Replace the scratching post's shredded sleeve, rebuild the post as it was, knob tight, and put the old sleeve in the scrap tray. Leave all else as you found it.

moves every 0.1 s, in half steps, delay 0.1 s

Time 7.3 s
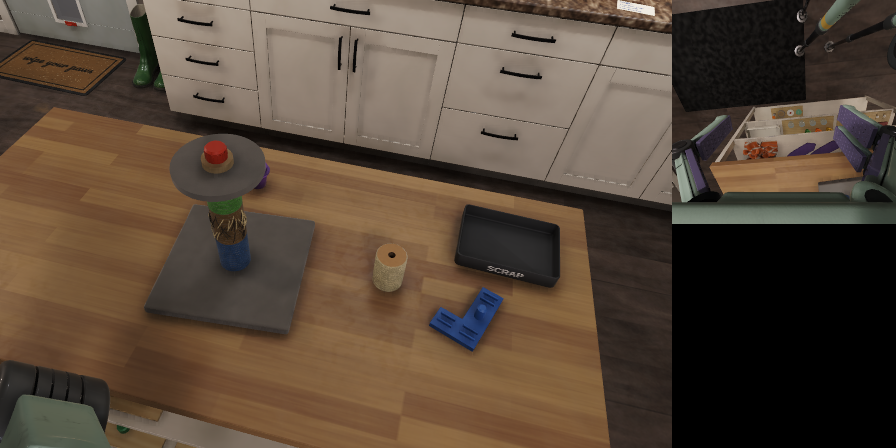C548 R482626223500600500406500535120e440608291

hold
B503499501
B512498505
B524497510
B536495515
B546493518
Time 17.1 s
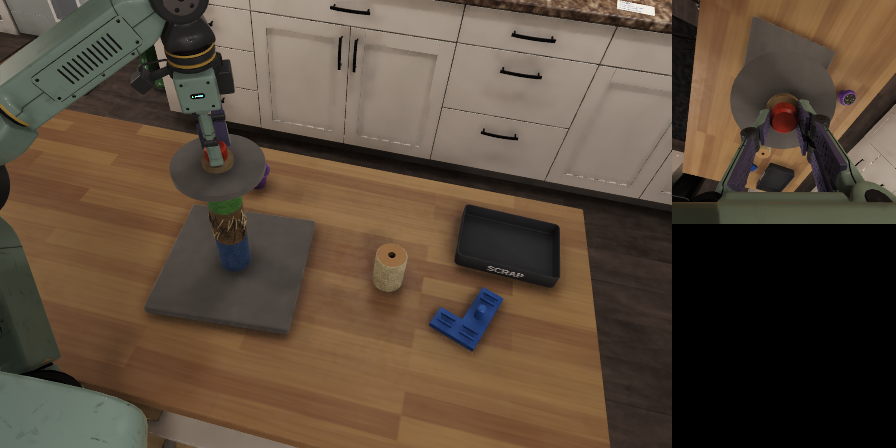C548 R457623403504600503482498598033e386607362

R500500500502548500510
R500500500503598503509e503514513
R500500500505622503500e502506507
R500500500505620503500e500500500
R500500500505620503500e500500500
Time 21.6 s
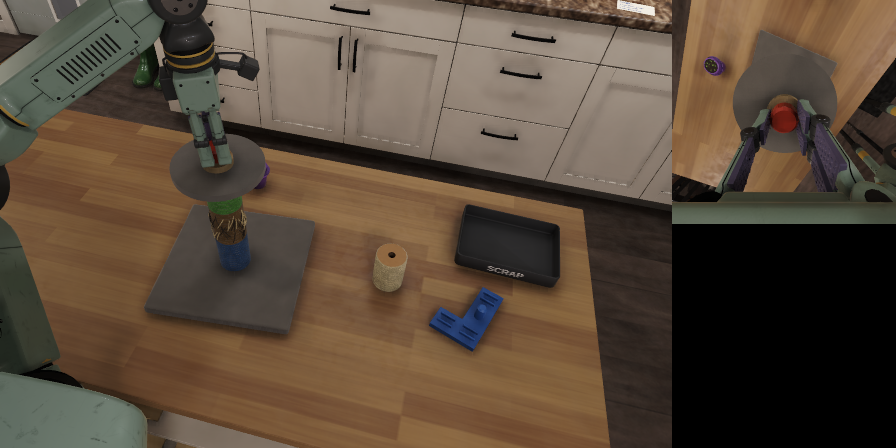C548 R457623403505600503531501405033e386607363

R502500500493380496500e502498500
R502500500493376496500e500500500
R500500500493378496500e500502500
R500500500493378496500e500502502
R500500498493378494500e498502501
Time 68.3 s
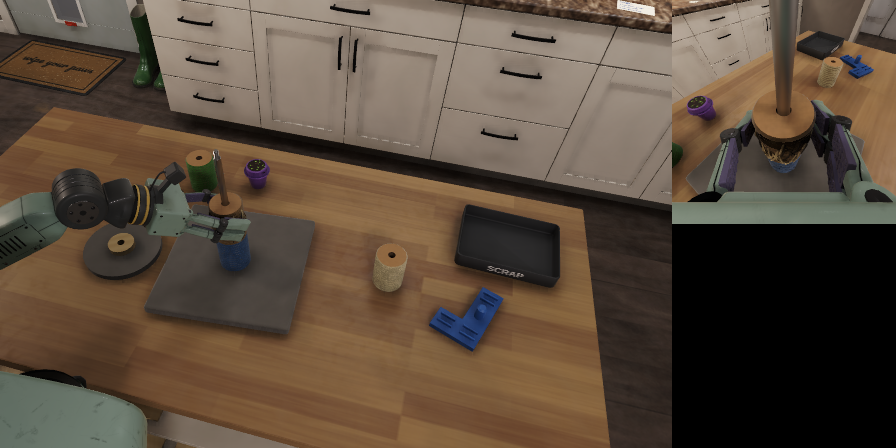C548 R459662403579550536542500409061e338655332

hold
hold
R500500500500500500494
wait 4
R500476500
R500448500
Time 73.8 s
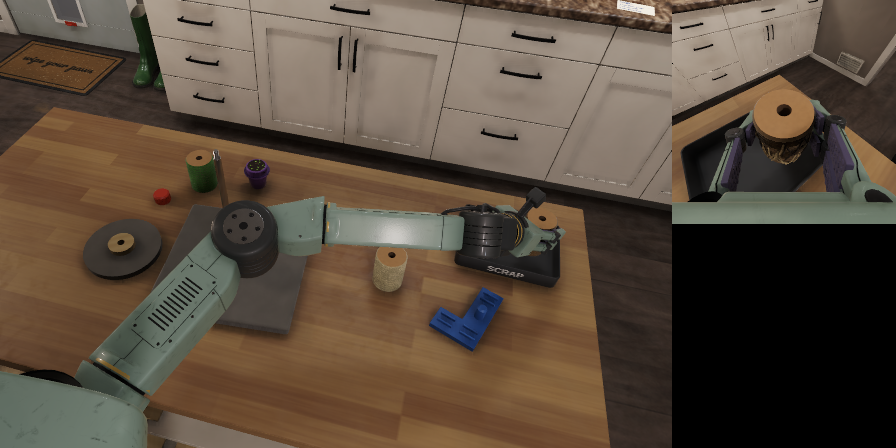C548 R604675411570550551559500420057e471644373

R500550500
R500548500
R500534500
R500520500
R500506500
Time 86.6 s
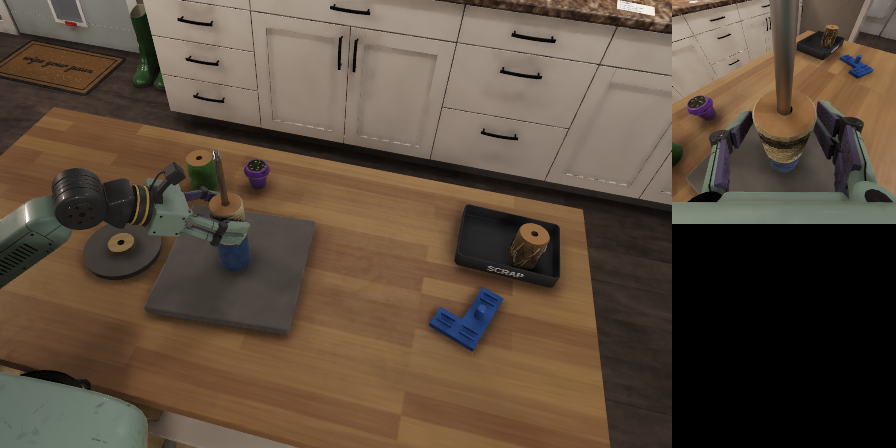C548 R458662403579550536541500409080e342673339

R425492472500496500500
R404492471500492500500
R393498485500482500500
R389502500500470502500
R390504513498464501500
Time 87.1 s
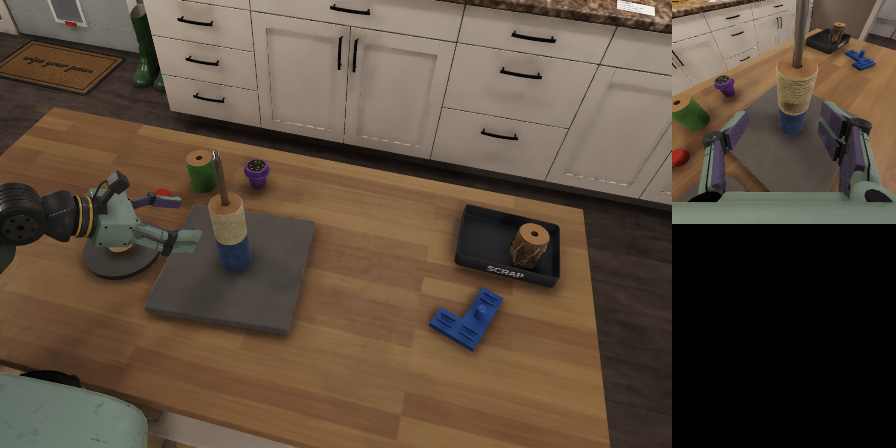C548 R436661398575550544550500414089e336680321

R399504519498462501500
R417502529500460500500
R445500540500460500500
R479496553500460500500
R505494565502460500500
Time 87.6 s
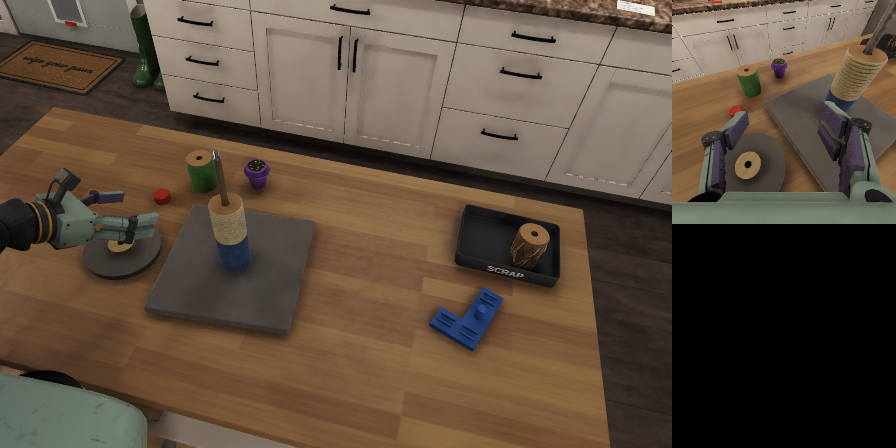C548 R415662405556550566577499436089e334680304

R533490576502460500500
R554488585502460500500
R561490589502460500500
R559498590504460499500
R546516593502460499500
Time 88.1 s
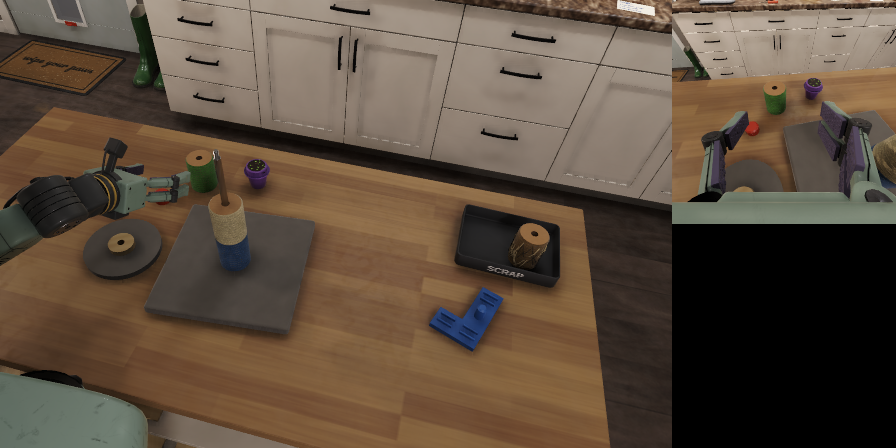C548 R425659426528550582595500467089e335660325

R531534594500462500500
R518546589500468502500
R511550575500474502500
R506542551500484500500
R504530528
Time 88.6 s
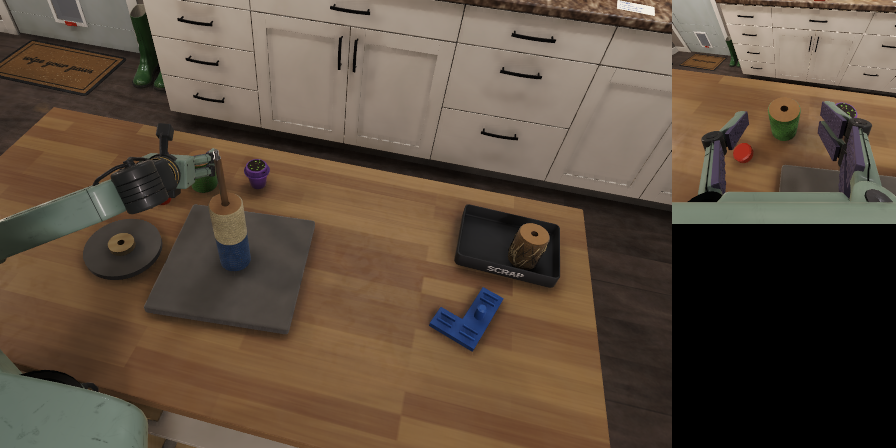C548 R431669448504550586600500496089e349655352

R501516513
hold
hold
hold
R502514509500500500485
R501528521
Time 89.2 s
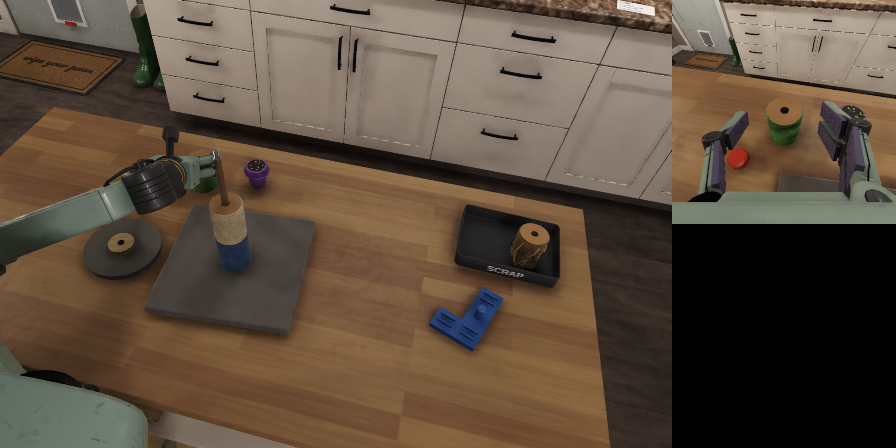C548 R431672451503550587600500497089e351657355

R501540529
R502546533
R502546535
R501542531
R501532523
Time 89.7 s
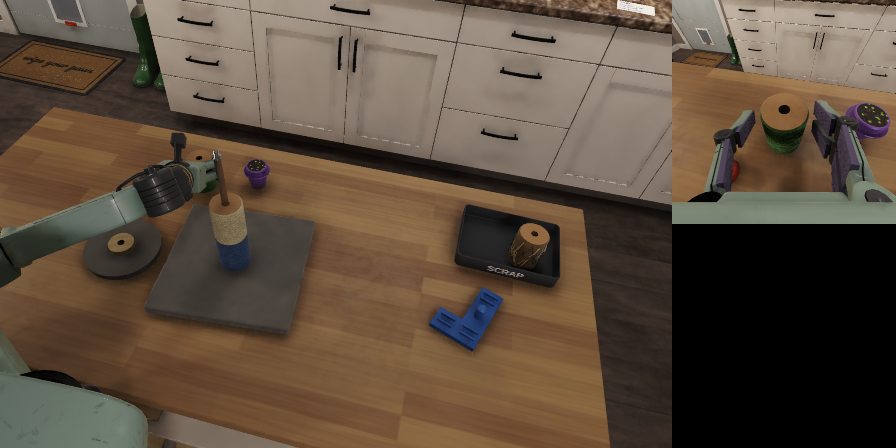C548 R431682459503550587600500497074e353663358

R501522515
R501510506
hold
hold
R500500500500500500479
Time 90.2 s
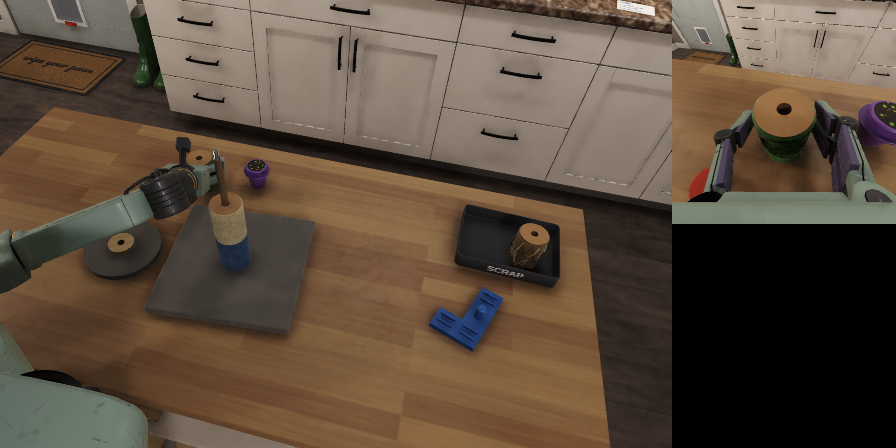C548 R431687462503550587600500497074e355666359

hold
hold
hold
hold
hold
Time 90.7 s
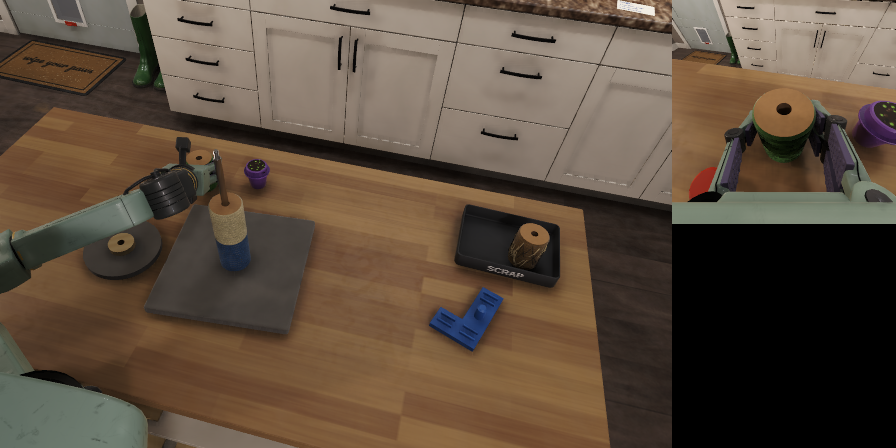C548 R431687462503550587600500497058e355666359

R500500500500500500494
hold
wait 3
R500476500
R499450498500502500500e500464500
R494422484500508500500e485448484
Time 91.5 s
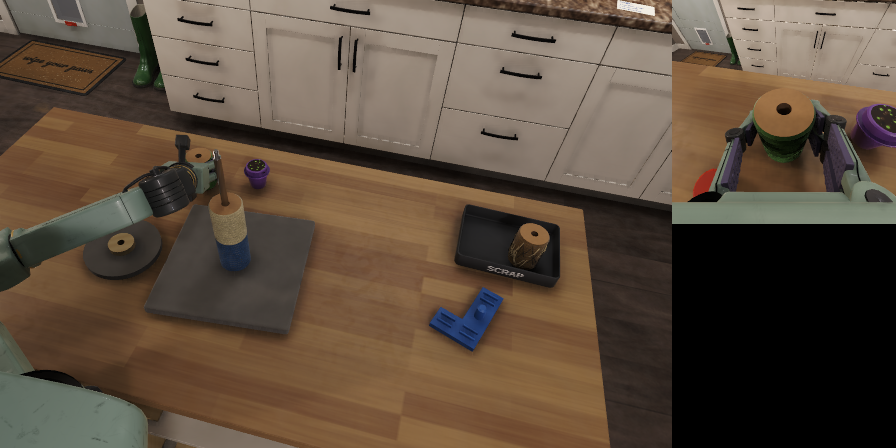C548 R431686462503550587600500497057e355666359

R485406468500516500500
R473410448500528500500
R469418433500536500500
R465420424500540500500
R469422425500540500500
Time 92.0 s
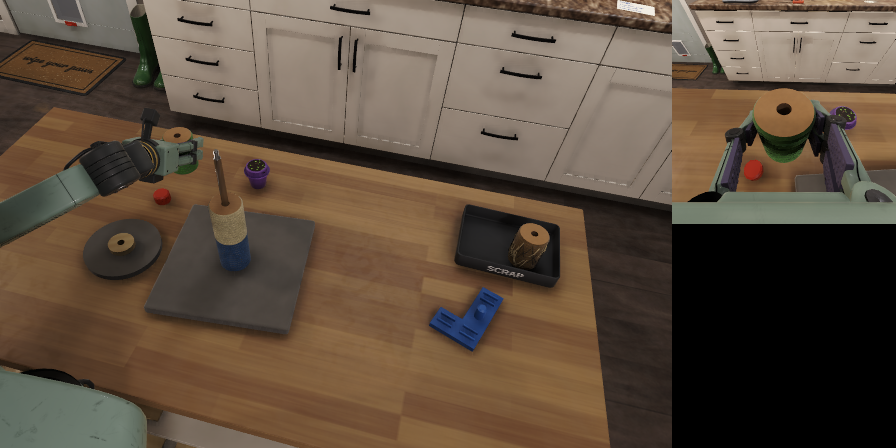C548 R426662450521550584597500475057e345654347

R474420426500542500500
R484418430500542498500
R495412433499542498500
R507410438500542500500
R520406441500542500500
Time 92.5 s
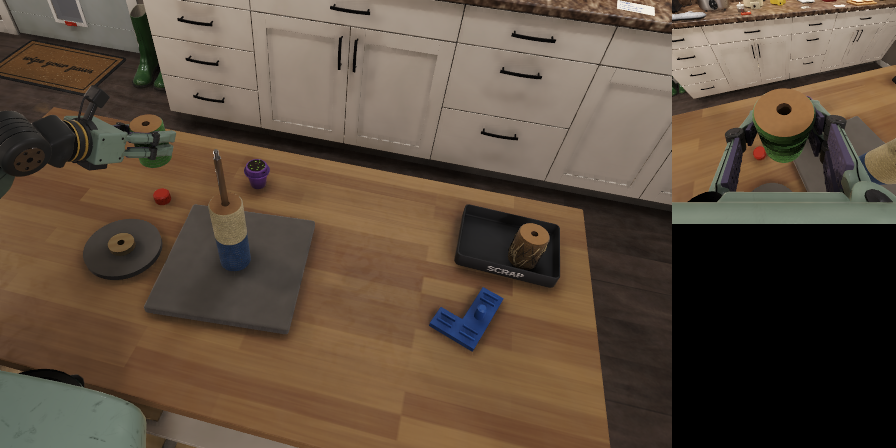C548 R421641431550550571582500442057e337652329

R531406446500542500500
R541402448500542500500
R547400450500542500500
R551404450500540498500
R557410452500536498500
